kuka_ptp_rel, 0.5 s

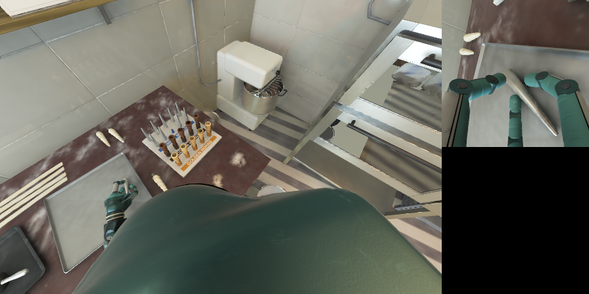R joints -62 15 63 -102 -73 -75, 484 288 811, 83 -13 -54, -54 8 -84, 32, tips 0 -24 152, 21 12 152, -21 12 153. Torso joints 656. Base. Camera 89 -32 1534, 44 -24 -86, -48 -88 0

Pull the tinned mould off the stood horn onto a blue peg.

PTP_REL {A1 -0.40, A2 1.02, A3 -4.89, A4 -2.57, A5 -1.87, A6 4.48}
GRIP(18.6)
SET_thumb({thumb_x 0.0, thumb_y 7.4, thumb_z -0.1})
SET_index({index_x -5.5, index_y -2.7, index_z -0.6})
SET_middle({middle_x 7.6, middle_y -4.7, middle_z -0.1})
